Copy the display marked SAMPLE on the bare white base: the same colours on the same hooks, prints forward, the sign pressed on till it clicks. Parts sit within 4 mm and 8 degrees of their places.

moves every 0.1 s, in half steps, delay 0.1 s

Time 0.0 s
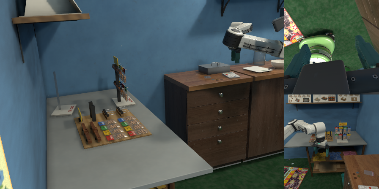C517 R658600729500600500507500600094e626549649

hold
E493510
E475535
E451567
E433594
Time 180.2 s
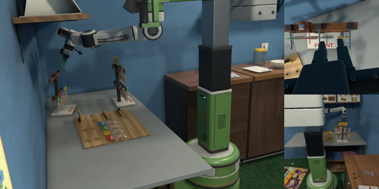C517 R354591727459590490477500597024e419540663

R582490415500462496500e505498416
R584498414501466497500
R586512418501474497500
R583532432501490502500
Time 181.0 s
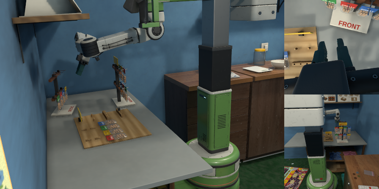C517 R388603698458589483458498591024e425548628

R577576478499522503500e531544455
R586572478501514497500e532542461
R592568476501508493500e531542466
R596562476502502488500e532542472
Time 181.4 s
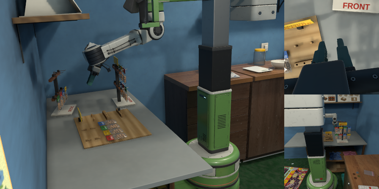C517 R406619693455589489471497596024e432558618

R600558475503498486500e533542474
R602556476502496484500
R602556476500496485500
R601556477500496485500
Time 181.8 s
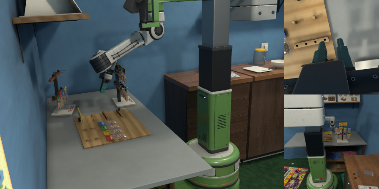C517 R427632688464593490470498595024e439567612

R598556476502496484500e539538478
R594556477503496486500e537532479
R584556479501498487500
R554550485
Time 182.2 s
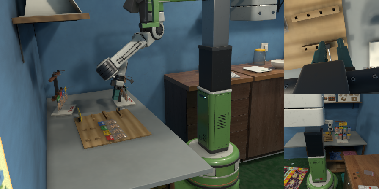C517 R447644683474596491467500595024e448576607

R522542489500498496500
R505524496
R500508500
hold
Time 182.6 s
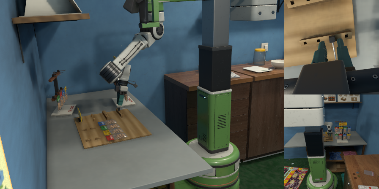C517 R452651681477597491467501594024e452580605

hold
R495518498
R490536496
R490540496e504504499
R492534497e501502502
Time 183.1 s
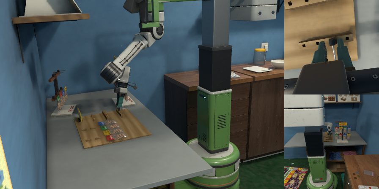C517 R451655681477597491466501594024e453581605

R495520498
hold
hold
hold
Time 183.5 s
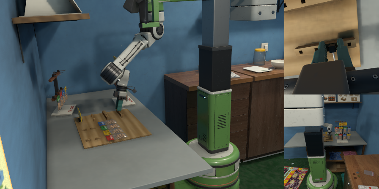C517 R450660680477597491467501594024e453581606

R500500500500500500484
hold
hold
hold
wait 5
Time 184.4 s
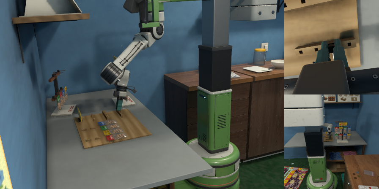C517 R450660680477597491467501594013e453581606

hold
R500488500
R498466501
R480452499500504500500
R449450501500510500500
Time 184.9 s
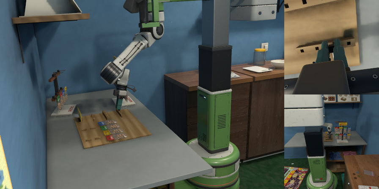C517 R450657680477597491467501594013e453580605

R420450500500514500500e468446491
R406450501501516502500e465438493
R401448501499518503500e466438496
R400446504499518503500e470440499
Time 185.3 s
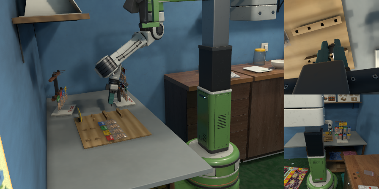C517 R435646680476597493475501597013e447570604

R402444507501518502500e472444505
R403444511501518502500e471448509
R403444517501518502500e470452516
R405444521501518502500e471456520
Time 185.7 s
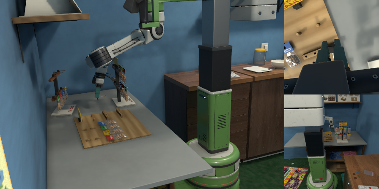C517 R414634682474597496489501599013e440558604

R406444523500518500500e471458525
R408442524500518500500e471458529
R408440524500516500500
R409440520500512500500
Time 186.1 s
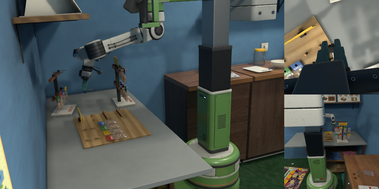C517 R394622687474597500502501600013e434548610

R408440513500508500500
R407438505e477468535
R408438496500498500500e480464532
R409436489500494500500e480468536
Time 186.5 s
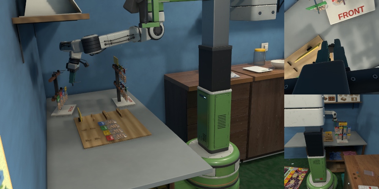C517 R374609690475597501509501600013e429542617

R412436484500490500500e480470541
R411436482500488500500e482470542
R416444480500488500500e482474546
R426454482499488503500e484476545
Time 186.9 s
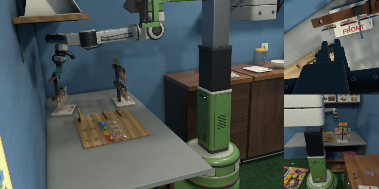C517 R354596687476597500502501600013e424535626

R447478487499490503500
R474510493
R492522497
R497514499
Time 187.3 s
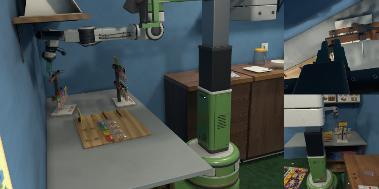C517 R343591684476597498496501600013e422533634

hold
hold
R502500499
R502504499
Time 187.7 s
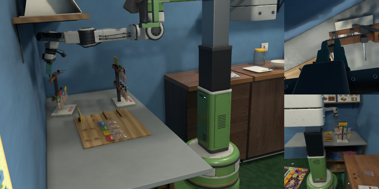C517 R343593684475597498496501600013e422534634

R504510499
R504512500
R503512501
R502514499
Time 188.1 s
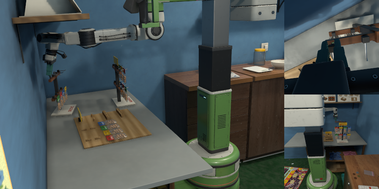C517 R343595684475597498496501600013e422535633

R500516500
R500518500500498500500
R500520500
R500516500498498501500
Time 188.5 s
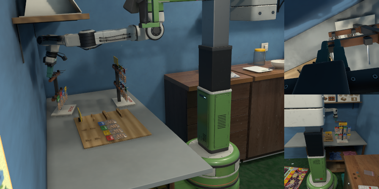C517 R343599684476597498495501600013e422537634

hold
R500500500
R500500500
hold
R500500500500500500540
R500498500500500500540
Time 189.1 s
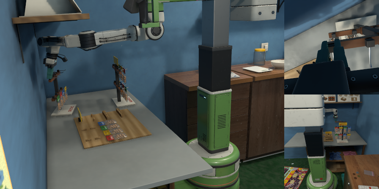C517 R343600684475597497494502600013e422538634

R500498500500500500540
R500498500500500500540
R500500500500500500540
R500500500500500500540
R501500502500500500533
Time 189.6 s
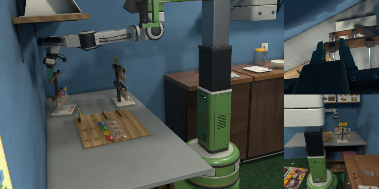C517 R343600684475597497494501600034e422538634

hold
R502498499
hold
hold
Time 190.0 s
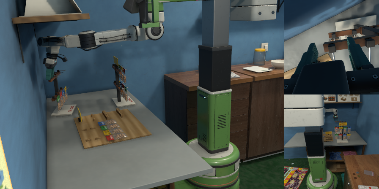C517 R343600684475597497494501600063e422538634

hold
R503488501
R507470501
R528462506501500493500e502474488
R559474513504498483500e505480481
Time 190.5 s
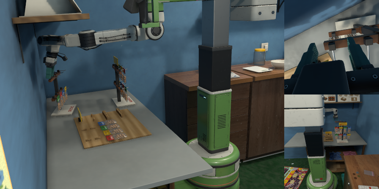C517 R343598684475597497494501600063e422537633

R585490518507496475500
R606508516509494468500
R608524500508494467500
R599540479507496469500e523536450
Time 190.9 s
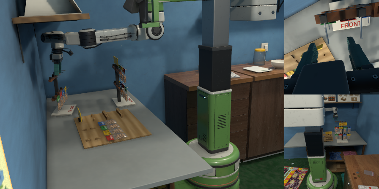C517 R360595687491600501492498600063e424536628

R584554457506498476500e530538441
R565564442503500486500
R552568432500500489500
R546568426499500492500
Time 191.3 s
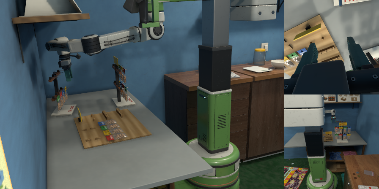C517 R378606679507600505490496599063e430544616

R548562422501498491500e545532441
R553556423502496488500
R559550422501496487500
R564546423500494485500
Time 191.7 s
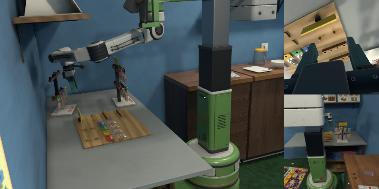C517 R388619663514599505488496599063e440552603

R566542424502492484500e555524450
R567540426502492484500
R568538423501494482500
R568538423501494482500
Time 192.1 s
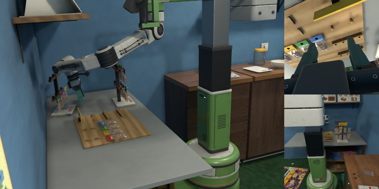C517 R402629646525597508482497598063e452558592

R568538423501492482500e560516463
R568536423501492482500e559512465
R568536423503492481500e559514470
R569538425504492483500e559516474
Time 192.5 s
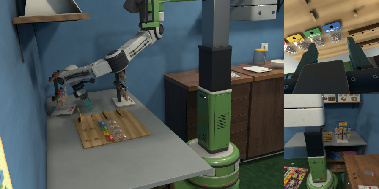C517 R417637629536593511477498597063e465562584

R568538423502492484500e558514477
R568538423501494482500e551512482
R565538426501494482500e546512486
R561540432500494485500e537510490
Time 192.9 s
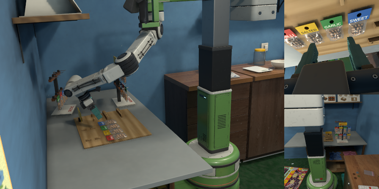C517 R432645613547587515471499596063e477565579

R546540449500494489500
R525538471500496494500
R508530488
R501514497
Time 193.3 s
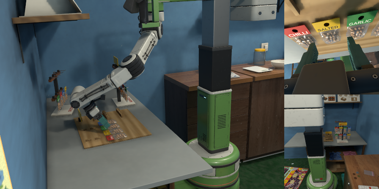C517 R441654602553583518467500594063e483568578

hold
hold
R503518501502500499500
R504536500
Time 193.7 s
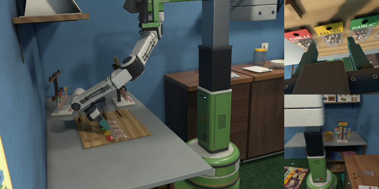C517 R442655602554583518467501594063e482569578

R504540500
R503532501
R500520500
hold
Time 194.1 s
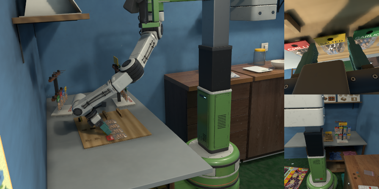C517 R442663602554582519467500594063e482574581

R500500500
hold
R500500500500500500487
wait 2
R501498502
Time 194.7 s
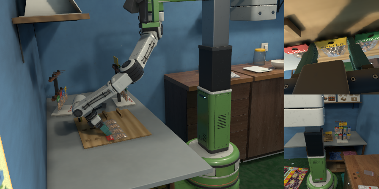C517 R442664602554582519467500594063e481574582

hold
hold
R500496500
R501478504
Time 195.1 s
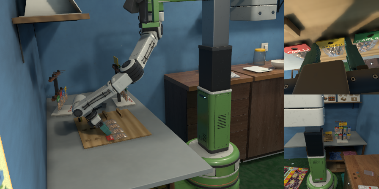C517 R442664602554582519467500594052e481574581

R502456510499502503500
R506434526499506509500e523460471
R509418539499510513500
R511408548498514516500
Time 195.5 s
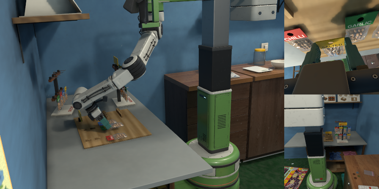C517 R443653606551585517470499595051e484570578

R508406553499514518500
R505406554497512519500e517450478
R497410557497510520500
R480416564497510525500
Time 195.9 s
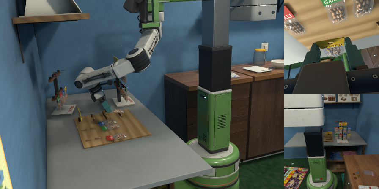C517 R444634617539591510480498598051e490559572

R466424570496510527500
R447436573496508532500
R432452573495504535500e441482515
R421468571495500536500e434488522
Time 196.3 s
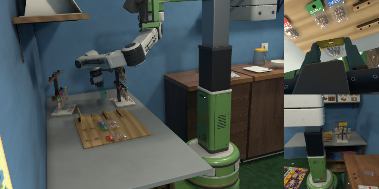C517 R436619632519598504486498599051e485553572

R409480569495500536500e428496529
R404490567495498536500e429504533
R403496565494498539500e430506539
R404496567494498539500e429506544
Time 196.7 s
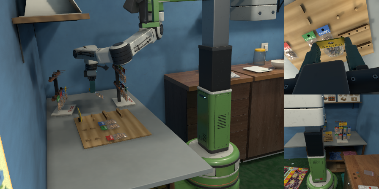C517 R416615646492600500486499599051e470551578

R405492570496498538500e431506547
R409488573496500538500e432506551
R414484576494500539500e431504558
R420480580494502539500e432502562
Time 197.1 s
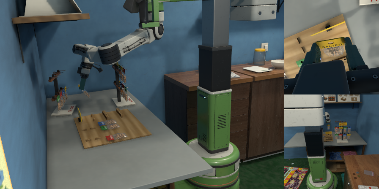C517 R396613661465594496486499599051e455552588

R424478584496504538500e436502567
R429474587495504536500e438498570
R433470590493504537500e440498576
R437466590493506537500e445498578
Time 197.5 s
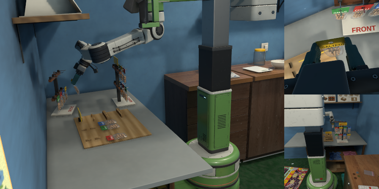C517 R380608680441580494489499599051e441552602

R440466591495506536500e450496578
R443470583495506535500e457496575
R447474573495506530500e466496570
R454488547497504520500
